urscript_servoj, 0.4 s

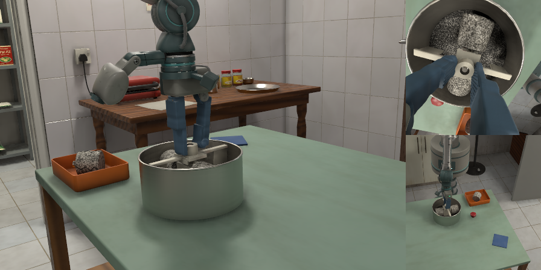R joints -8 52 86 0 41 -109, 650 93 890, 0 0 -100, -89 -45 0, 29. Torso joints 246. Camera 577 -661 1101, 14 96 -24, 99 -16 -5
servoj([-0.1481, 0.9017, 1.5087, 0.0035, 0.7243, -1.8950])
rq_move(174)
set_torso([0.246])

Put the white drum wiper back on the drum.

servoj([-0.1480, 0.9277, 1.5048, 0.0039, 0.7005, -1.8952])
rq_move(221)
